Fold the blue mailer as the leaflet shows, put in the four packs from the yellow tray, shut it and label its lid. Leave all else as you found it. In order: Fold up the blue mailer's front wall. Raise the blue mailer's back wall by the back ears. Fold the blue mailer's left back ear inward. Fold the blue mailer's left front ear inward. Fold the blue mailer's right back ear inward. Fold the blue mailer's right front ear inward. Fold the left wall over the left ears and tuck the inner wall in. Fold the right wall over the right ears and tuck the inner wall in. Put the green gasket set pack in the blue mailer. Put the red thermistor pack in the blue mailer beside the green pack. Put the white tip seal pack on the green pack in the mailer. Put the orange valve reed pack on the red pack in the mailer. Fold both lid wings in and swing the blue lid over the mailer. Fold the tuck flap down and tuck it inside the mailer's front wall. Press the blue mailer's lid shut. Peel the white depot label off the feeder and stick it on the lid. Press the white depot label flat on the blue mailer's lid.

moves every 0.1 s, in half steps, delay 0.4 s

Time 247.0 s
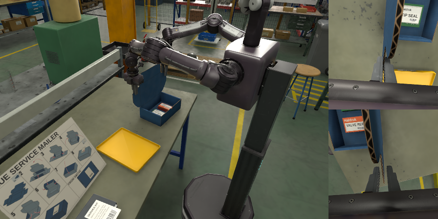C535 R503670597498600493417502555011e578579589 L459670532505600505583498444002e491578465

R505498498
R505498498500502500500 L505498498502498501500
R507498494500516500500 L509498495502484501500
R511498490501532503500 L514498493499468502500
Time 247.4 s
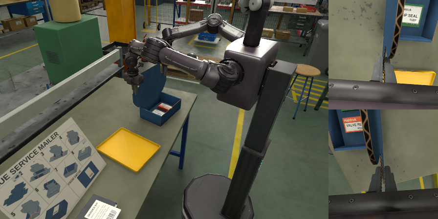C535 R503670597498600493417502555002e578579589 L459670532505600505583498444002e491578465

R518500484501552503508 L524498491499448502500
R522498477501568503500 L531500490501432503500
R522500473501576503500 L536500495503424503500
R519500469500580504500 L537500495503420503500
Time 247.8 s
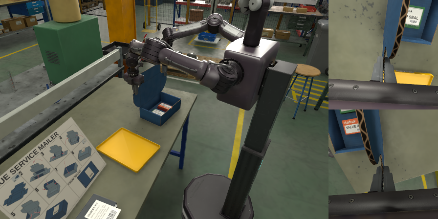C535 R504670596497600494424501565002e580579591 L460670531504600505589499455002e491578462

R516500466499580506500 L537502502505420503500
R512502466501580507500e506512507 L538502504507420503500e496512494
R508502464500580509500e500498500 L538502509509420504500e497508501
R506504463499578511500e496500498 L535504510511420505500e501498507
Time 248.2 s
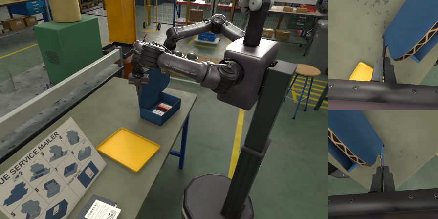C535 R507670592493600499463499593002e584581596 L466670530498600507600501502002e489580456

R503506464500576515500 L534506512513424506500e501498512
R506508468502568519500 L533508509515432509500e499506506
R516516470510546527500 L537516497522454519500
R528524473517522534500 L538526485526478530500
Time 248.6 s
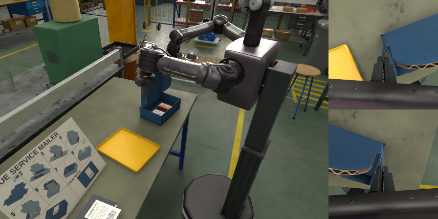C535 R509671584487599507531498595002e588582598 L474671531489599510576502566002e488582453

R536532475524504540500 L537532477525496536500e493534472
R537536477528496539500e517536517 L535538477525504540500
R533540482531494538500 L531542477524508544500
R526544486531494538500 L526546481522508543500
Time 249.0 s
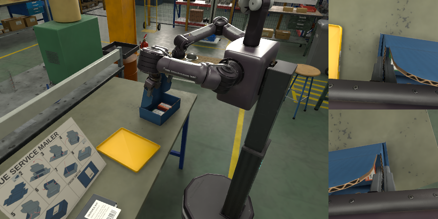C535 R512675577471593521562502578002e591586601 L481674531469593519548498588002e488584450

R524546487529494538500 L522548486523506541500
R521542488528496535500 L522546486522504539500
R515532492522498528500 L517536488516502532500
R509522495515498520500 L509526491511500523500
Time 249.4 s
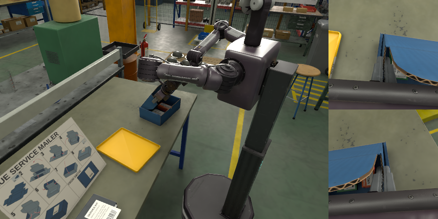C535 R519682573447576536559503581002e593592604 L487682527446576535552498585002e487590448

R505510498508498510500 L503514497506500511500
hold
L501500498500500500500
hold
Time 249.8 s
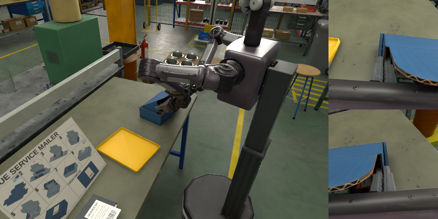C535 R523692571429552547556502583002e585600599 L491691524428551547554499584002e487597461

hold
hold
hold
R500498500
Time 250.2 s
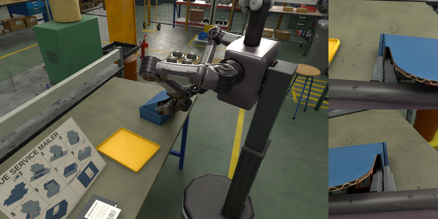C535 R523692571428550548556501583002e584600598 L491692524428550547554499584002e488597463

R498498499
hold
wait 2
R503498499500502500522
hold
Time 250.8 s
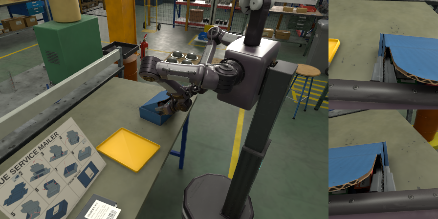C535 R522692571428550548556502583002e584600598 L491692523428550547554499584002e488597463

R503498499
hold
hold
hold
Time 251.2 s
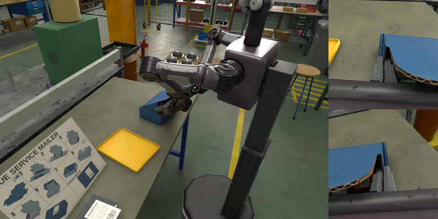C535 R522692571428550548556502583002e584601598 L491692523428550547554499584002e488597463

hold
hold
R501498498
hold
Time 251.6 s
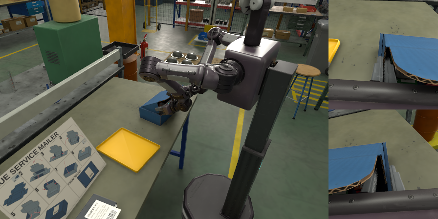C535 R522692571428550548557502582024e584601599 L491692524428550547554499584002e487597462

R504496495
R513492491
R523484484
R533478476
R535476477
R527480484
R520486496499498497500
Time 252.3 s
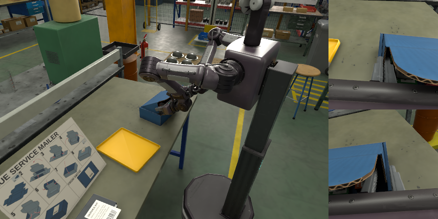C535 R524691570428550548557502582024e588604601 L491692524428550547554499584002e488597463

R516488514492498488500
R519482535487498476500
R528472553481498465500
R531454547475498460504e577438525
